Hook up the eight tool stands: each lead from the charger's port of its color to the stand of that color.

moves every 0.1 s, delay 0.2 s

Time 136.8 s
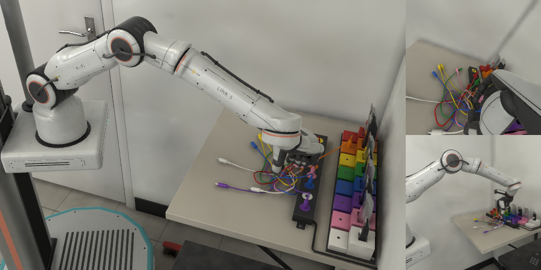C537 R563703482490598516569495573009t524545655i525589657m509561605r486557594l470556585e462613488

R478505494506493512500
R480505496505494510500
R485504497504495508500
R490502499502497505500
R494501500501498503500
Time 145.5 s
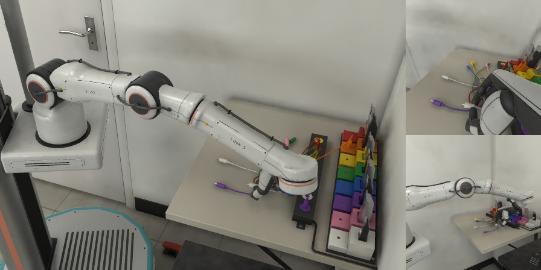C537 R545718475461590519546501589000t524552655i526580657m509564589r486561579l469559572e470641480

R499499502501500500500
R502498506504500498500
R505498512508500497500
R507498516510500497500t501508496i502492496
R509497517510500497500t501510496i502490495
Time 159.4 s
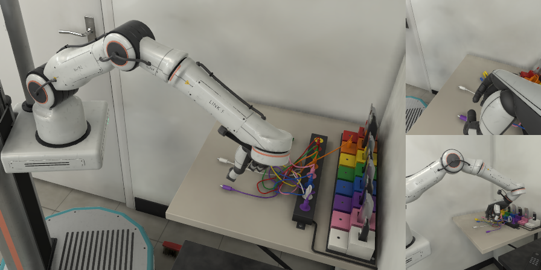C537 R527706481462591516539500592009t525545655i525589657m509562605r486557594l470555584e459611486

hold
hold
hold
R499499502
hold
hold
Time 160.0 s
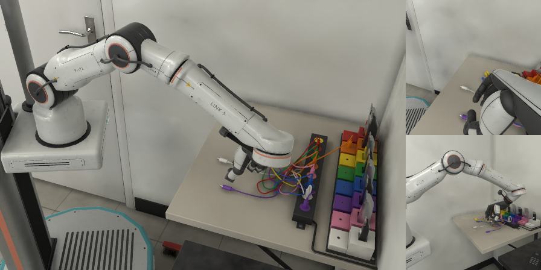C537 R527706482461591515538501592009t525545655i525589657m509562605r486557594l470555584e460611486

hold
R498507501
R497515501
R496520501501500500500
R497520501
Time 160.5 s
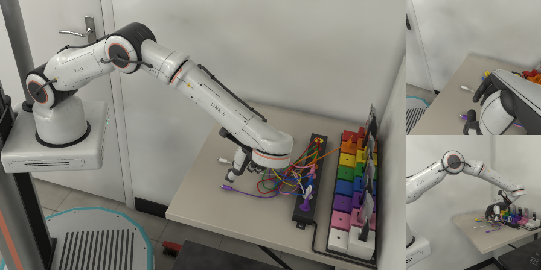C537 R527709482460590515538501592009t525545655i525589657m509562605r486557594l470555584e461612486

R497520501
R498520501
R499520501
R499520501
R498516501
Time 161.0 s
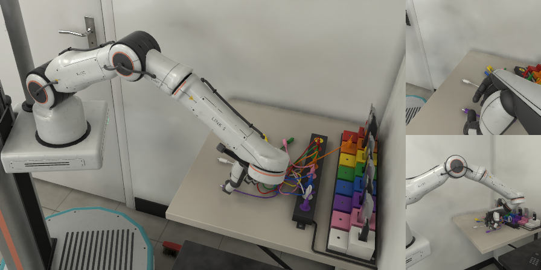C537 R526722482460590517538500592009t525545655i525589657m509562605r486557594l470555584e463617484

R497511501
R497508501
R499507500
R500503500
Rt499500500
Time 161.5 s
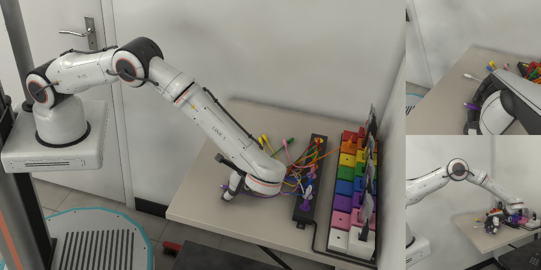C537 R525728482460590516538500592009t525545655i525589656m509562605r486557594l470555584e464620484

R499501501
Rt498500500
Rt498502500i500498500
Rt499504500i501496500
R499502501
Rt499503501i500496501
R499501501500500499500t499502501i500496501
Rt499502501i500496501
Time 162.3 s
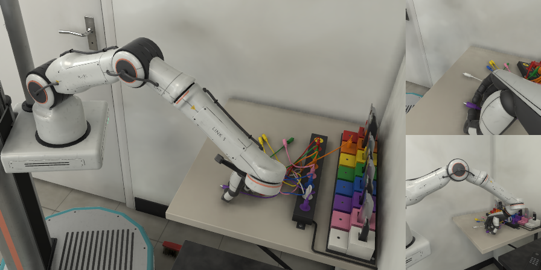C537 R525728482461591516538500592004t526548654i526585656m509562605r486557594l470555584e464620484

Rt499503500i501495500
Rt499503500i501495500
R498502501501500501500t499501499i500498499
Rt500507497i501493496m500500497r500500497l500500498
Rt500513494i502488493m500499495r500500496l501500496
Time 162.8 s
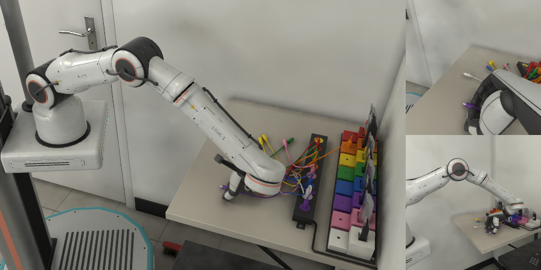C537 R526728482461591516538500592000t526550654i526579657m509562605r486557594l470555584e464620484

R498501501500500500500t501515494i503486493r500500496l501501496
Rm500500495r500500496l501501496
R499501501500500501500i502487493m500500495r500500496l501501496
Rr500501496
R498501502500500499500m500500496r500501496l500501497
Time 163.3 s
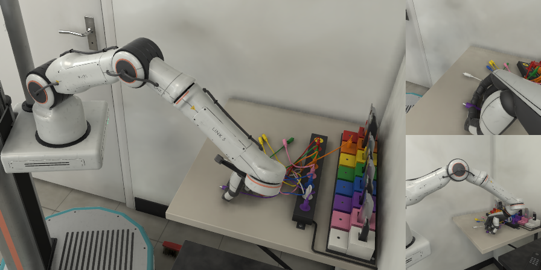C537 R525728482461591516538500592000t526552654i528578656m509562598r486557588l470556579e464620484

Rm500500496r500501496l500501497
hold
Rm500501496r499501497l500501497
hold
R499500501m500502498r499502498l500501498
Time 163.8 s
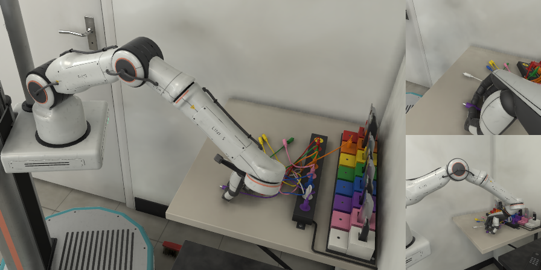C537 R525728482461591516538500592000t526552654i527578656m509561592r486558583l470558574e464620484

R499497501
R499492501
R499485501t501513494i502488494m500501499r500502498l500501500
R499479500t500508497i501492497
R499475500t500506498i500494498
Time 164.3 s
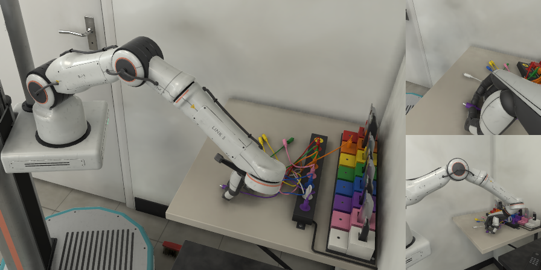C537 R525726482461591516538500592000t525552654i527578656m509564590r486560580l469559572e463618484

R500473500500500499500i500494497
R505473500500500497500
R512474498501500493500
R524477495501499487500
R534482492500498482500t501508497i502493496
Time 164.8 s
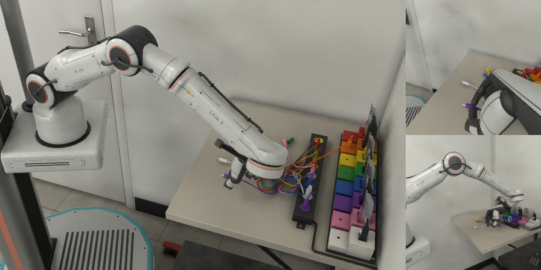C537 R527713482465592516538499592000t525551655i526578657m509564589r486561579l469560572e460611486

R540485492500498478500t500507497i501494497
R544485491499498476500t501508496i502492496
R544486490498499476500t501510496i501491495
R545486490498499476500t501511495i502489494
R546487490497500475500t501513494i502488493
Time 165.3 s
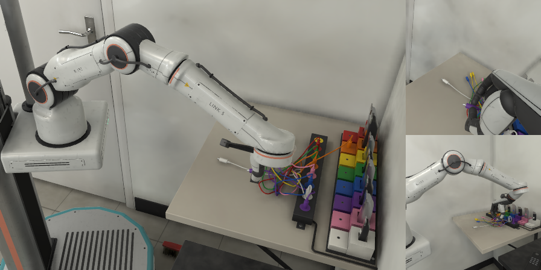C537 R553703477504599515531485594000t525551654i526578657m509564589r486561579l469560572e460612485

R546487490496500475500t502514493i503487492
R544488490495500477500t502515493i503486492
R545490490494501477500
R545493490493502477500
R544496491492502477500
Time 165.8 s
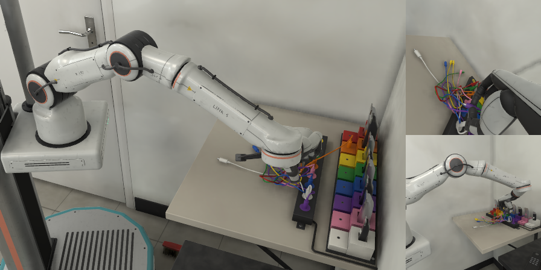C537 R577697472541591510523480595000t525552655i527578656m509564589r486561579l469560572e462617483

R543501491490502478500
R542506492489503480500
R536512493490503483500
R529516493491503485500
R518519496494502490500
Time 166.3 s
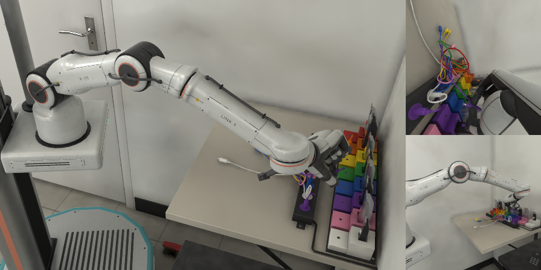C537 R605697466573568494519488597000t525552655i527578656m509564589r486561579l469560572e467625484

R508519499497502495500
R502516500498501498500t501514494i501487494
R500511500t501512494i501489494
Rt501508497i501493497
R499501501
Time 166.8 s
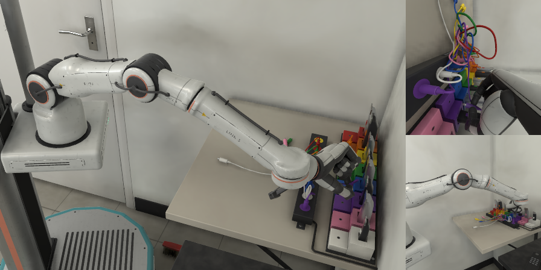C537 R610706464579560488520492598000t524552655i526578657m509564589r486561579l469560572e469631484

hold
hold
hold
R499500501
R499504501
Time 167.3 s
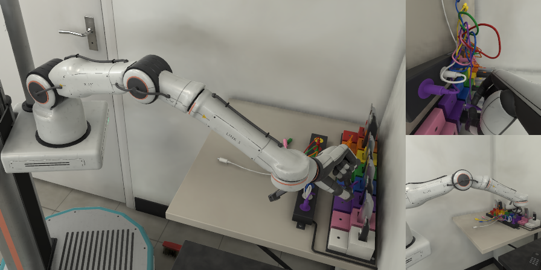C537 R610707464579560488520492598000t524552655i526578657m509564589r486561579l469560572e469631484

R499508501
R499510502
R500509502499500499500
R500508501
R499508500
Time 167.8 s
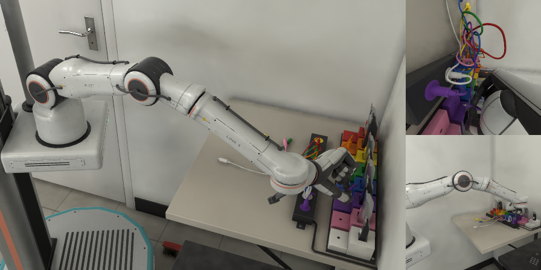C537 R610711465579560488520493598000t524552655i526578657m509564589r486561579l469560572e470633484

R499507500
R499505501
R498502501
R497500500
R497500500
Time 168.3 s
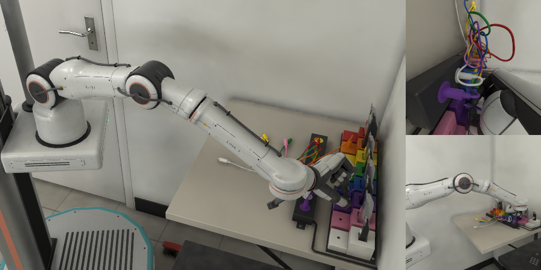C537 R610715465579560488520493598000t524552655i526578657m509564589r486561579l469560572e471635484

R497501500
R496501500
R495502501t501509496i501491496
R494503502t502511495i502489495
R495503502t502512494i503488493
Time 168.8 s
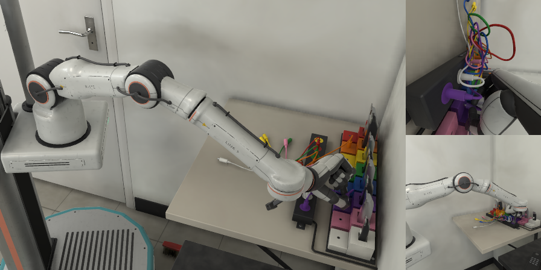C537 R609715465580559488520493598000t524552655i526578657m509564589r486561579l469560572e470634483

Rt503514493i503486492
R499502500t503515492i503485491
Rt503516492i502484490
hold
hold
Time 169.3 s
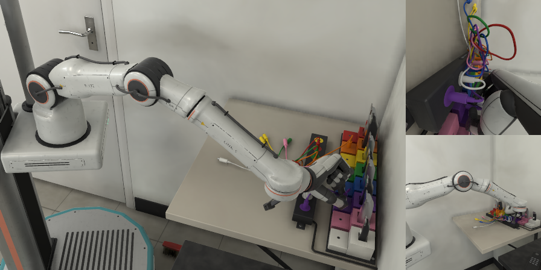C537 R608715465580559488520493598000t524552655i528578658m509564589r486561579l469560572e470633483

hold
R498501501500500499500t504519490i504481488m500500501r500500501l501499500
R498502501499500498500t506528484i506473481m500499501l501499501
R497503501498500497500t506530483i506471480
R497504501499500497500t506530482i506471479r499500499
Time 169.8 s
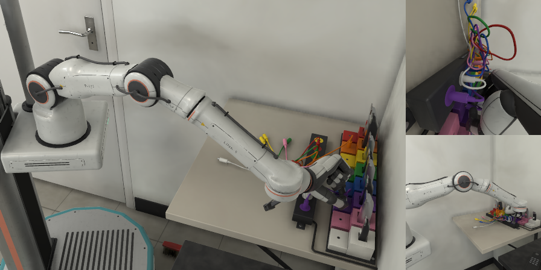C537 R608716465580559488520493598000t523552655i526578658m509564589r486561580l469559572e470633483

R498506500501500498500m500500499
R498508500502500499500
R498509500503500499500
R498510500503500500500
R498511500503500500500
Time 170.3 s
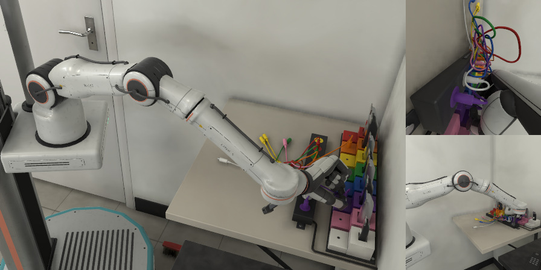C537 R608716465583555488520492598000t522553655i526579658m509564589r485561580l469559573e470633483

R497512500
R497512500502499500500
R498512500502499501500
hold
hold
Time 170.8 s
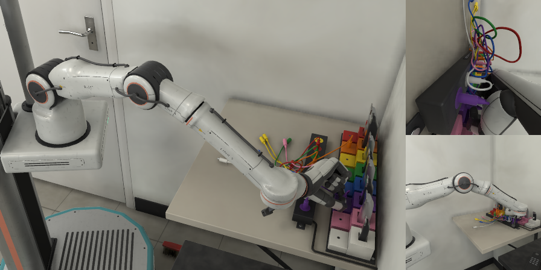C537 R608717464582556490520488597000t522553654i526579658m509564589r485561580l469559573e470636482

R498505500500501500500t507529483l500500499
R498501501t506521488i505479485m500499504r500499502l501499502
R499500500t504505496i501496494m500499508r500499505l502497504
R498500500t503493500i499508498m499499515r501496510l501497510
R496499501500499499500t503491501i499510499r500498511l501498506
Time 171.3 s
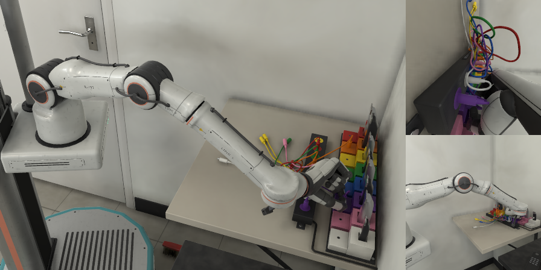C537 R608718464581557489521488597000t522553654i526579658m509562593r485560582l469558575e470635482

R492496502t502490501i499510500
R488493502t500493501i499507501m500500503r500500503l501500503
R484491503t500495500r500500502
R481487504
R480483506501500500500t500499500l500500502
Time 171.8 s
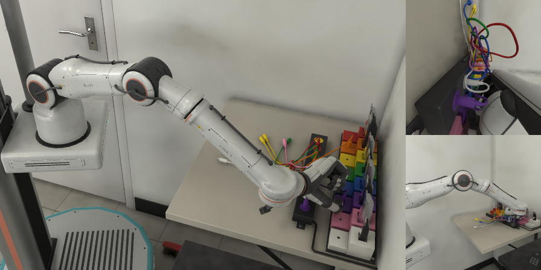C537 R605716465581557489521488597012t525543655i525591656m509562605r486557593l470555582e468629483

R483479507502501502500t500503499i500500499
R486475509503502504500t500509498i501494498m500500497r500500498l500500499
R489471513504503508500t500503500i500498500m500500501r500499500l501500500
R490468518504503511500t500503499i500496499m500500499r500500499l501500499
R489467524504502513500t501509497i502490496m500500497r500501497l501501497
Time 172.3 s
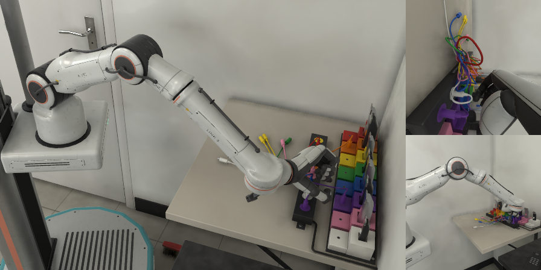C537 R596706468579560490523486596008t525546654i525589656m509562604r486557593l469555584e461614486

R487471528504501513500t500498500i500498500m500500501r500501500l500500501
R484476530505503514500t500504499i501494499m500500499r500500498l500500499
R482482531506504515500t499494503i499506503m500500503r500500502l500500502
R481487532508506515500
R480492531510509516500r500500502
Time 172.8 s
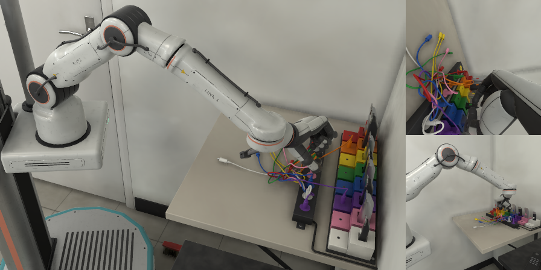C537 R587691484559580492534484593002t525549653i526584655m509561603r486557592l469556583e455600495

R478496531511511516500
R478498531512511516500t500499500
R478501530512513516500
R479505528512514516500
R480508526512514516500
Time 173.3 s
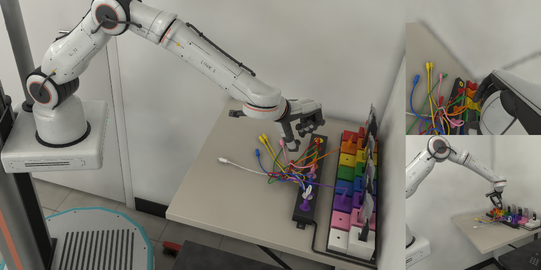C537 R575690499535594500555480581009t524545655i525589657m509561605r486557594l469556584e450592503

R479511526513515516500
R480514524513517516500
R481516521513518516500
R483517517513519515500
R483517514513519514500
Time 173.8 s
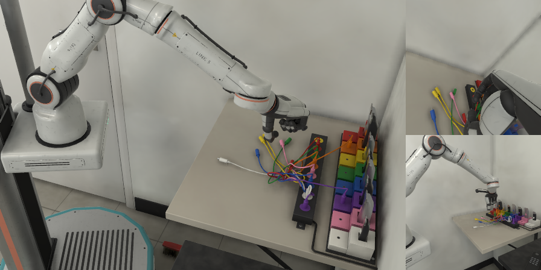C537 R562698515505598518584486553009t524545655i525589657m509561605r486557594l469556584e447589507

R486515510512518513500
R489513506511516511500
R492510503508512508500
R494506502505508505500
R497502501502504502500
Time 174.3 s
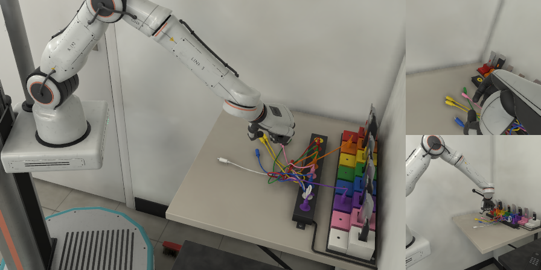C537 R555705521493592538597497524009t524545655i525589657m509561605r486557594l469556584e447589508

hold
hold
hold
hold
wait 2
R499499499
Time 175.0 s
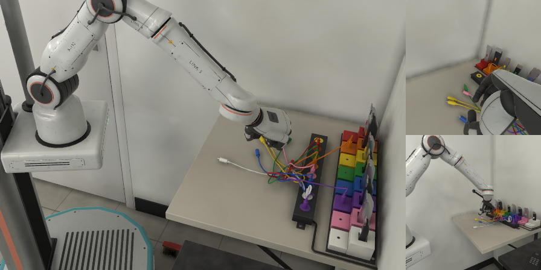C537 R554706521492591541598500519009t524545655i525589657m509561605r486557594l469556584e447589508

hold
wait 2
R497506502500503501500
R495513503501506501500
R493518503501507500500
R493519503500507500500
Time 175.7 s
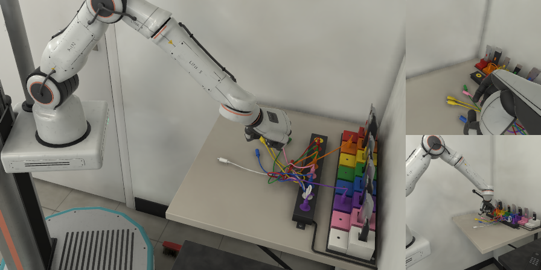C537 R554708522493591541599501516009t524545655i525589657m509561605r486557594l469556584e447589508

R495519503500507500500
R497520502500506500500
R498521500499504500500
R498521500499503500500
R498517502
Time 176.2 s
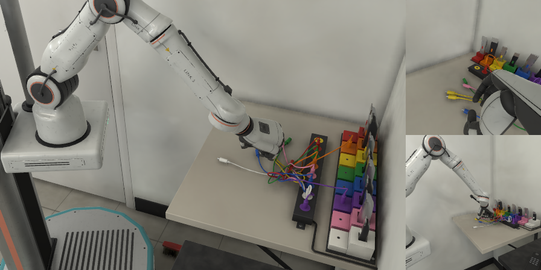C537 R552719523497590543600501504009t524545655i525589657m509561605r486557594l469556584e450591508

R499511503
R500508502
R499507501
hold
R499501500
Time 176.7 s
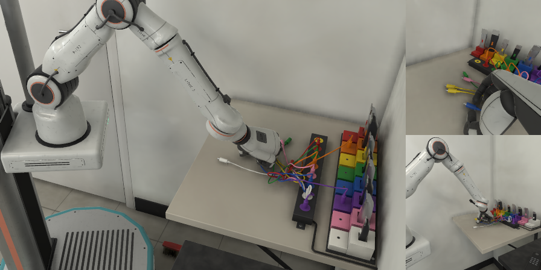C537 R552727524498591542600501502009t524545655i525589657m509561605r486557594l469556584e453594508

Ri499500500
hold
Rt500503500i500498500
R499502500501500500500t500505500i501496500
hold
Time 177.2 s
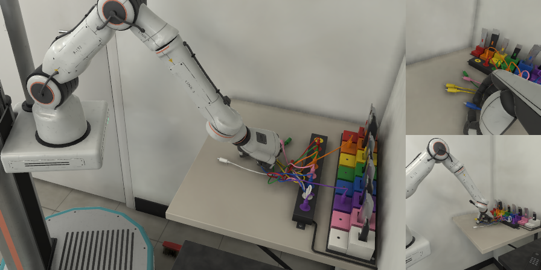C537 R552728524498591542600501502008t525545654i525588656m509561605r486557594l469556584e453594508

R498502500500500500500i500496501
R498501501499500500500t499502501i500496501
Ri500496501
Rt499503500i500495500
R498502500501500500500t499503500i500498500
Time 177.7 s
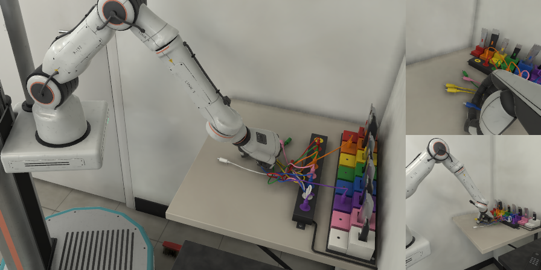C537 R552728524499591542600501502000t525550654i526582657m509561605r486557594l469556584e453594508

Rt499502499i500498499
Rt500507497i501493496m500500497r500500497l501500497
Rt501512494i502488493m500499495r500500496
Rt501513494i502487493r500500496l501501496
Rt501513494i502487493m500500495r500500496l501501496
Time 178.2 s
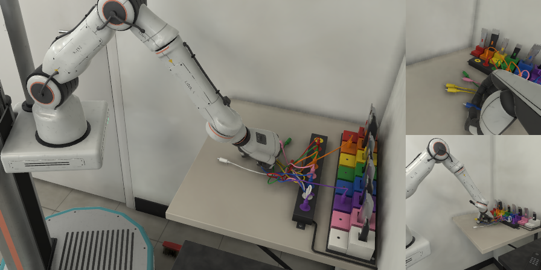C537 R552728524499590543600501502000t525552653i526579656m509561602r486557591l470556582e453594508

R499501500501500500500m500500495r500500496
Rr500501496l500501497
R499501500499500500500m500500496r500501496l500501497
Rm500500496r500501496l500501497
R499501501
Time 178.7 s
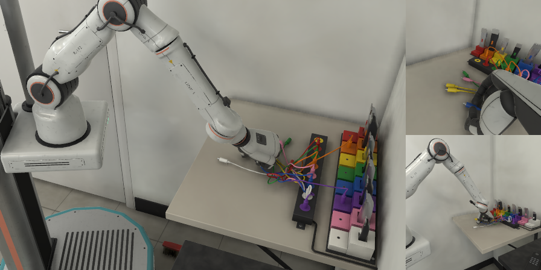C537 R552728524498590543600501502000t525552653i526579655m509561596r486558585l470558577e453594508

Rm500501497r499501497l500501497
hold
R499500500m500502498r499502498l500501498
R499497500
R498493501500498500500m500502498r500502498
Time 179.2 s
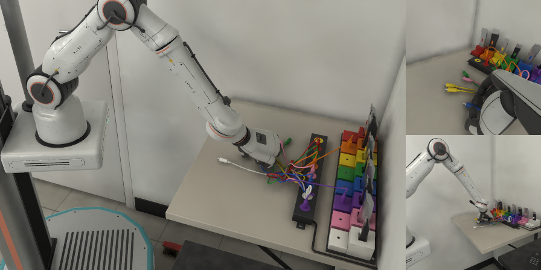C537 R552728524498591542600501502000t525552653i526579655m509562591r486559581l469559573e453594508

R494488503499495499500t501511495i502489495
R490486504497490498500t500507497i501493497m500501498r500502498
R482488506495484498500t500505498i501495498m500500499
R474492507495479498500t500506497i501494497r500501500
R466495507497477499500
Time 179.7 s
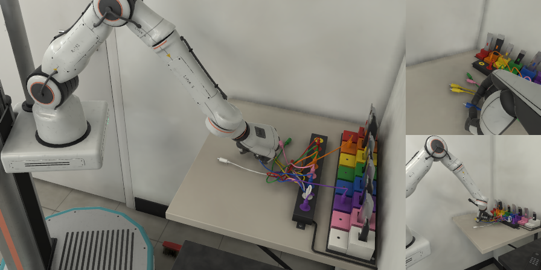C537 R548723525495593537599499516000t525552654i526579656m509564588r486562579l469559572e450591509

R460498506500478501500t501508497i501492497m500500501
R458499504502479502500t502509496i502491496
R457500503503481503500t502511495i502490494
R458500502503482504500t502512494i502488493
R462498501503484504500t502514494i502487493
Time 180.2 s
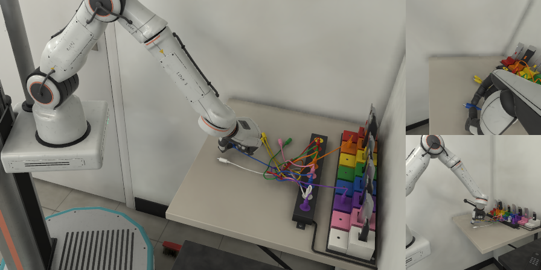C537 R526722528481593531585499553000t524552654i526579656m509564589r486562579l469559572e446588507

R476494497500487503500
R493489492497492500500t503515493
R511484488494497497500
R524481484492500495500t502510495i502490495m500500499
R531478482491502494500t502511495i502489495
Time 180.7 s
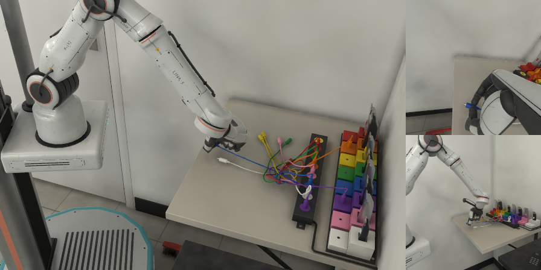C537 R518718524476594524573502568000t525553654i526579656m509564589r486562579l469559572e443586506

R533477480490504493500t501507497i501493497r499500499
R533478481490505493500t501509496i501492496
R534477481491505492500t501510495i502490495
R534476480491505491500t501512494i502489494m500500501
R533476480490505491500t502513494i503488494
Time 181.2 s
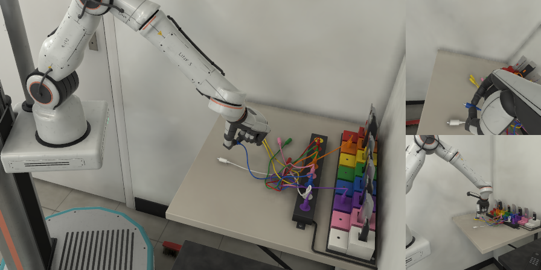C537 R537707513488599509578504563000t525552654i526579657m509564588r485561579l469559572e440584508

R532479482491504490500t502515493i503486493
R533482483492503489500
R535487484493500487500i501486492
R535492486493496486500
R536497486493494485500
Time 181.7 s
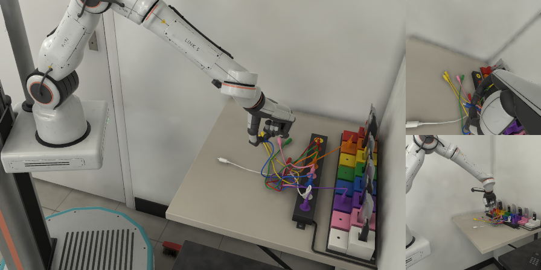C537 R557696503507600495581498558000t525552655i527578657m509564589r485561579l469559572e441584509

R537499486493494484500
R536500486493495485500
R536499486492496485500
R536499486491496485500
R536500486491497486500
